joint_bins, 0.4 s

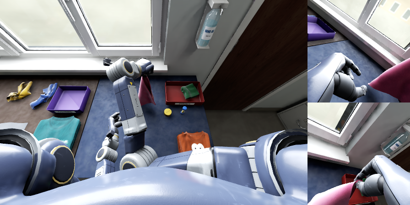R joints 98 -59 -122 81 -86 -73 44, 517 51 340, 22 -10 -97, 86 -45 25, 0, tips 10 46 122, 17 52 126, 6 45 63, -10 43 56, -22 42 51. L joints 22 -46 -5 109 112 -16 -48, 357 173 171, 72 -57 -41, -62 -78 0, 15, tips 15 -26 125, 15 -68 125, 6 -44 74, -9 -40 66, -21 -39 60. Torso joints 692. Base. Head 0 60. Camera 98 1 777, 50 0 -87, 0 -100 0

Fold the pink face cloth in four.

134 121 124 118 113 116 137 1 128 128 128 128 128 128 128 128 128 128 128 128 128 128 128 128 128 128 128 128 128 128 42 128 128 128 128 128 128 128 128 128 128 128 128 128 128 128 128 128 128 128 128 128
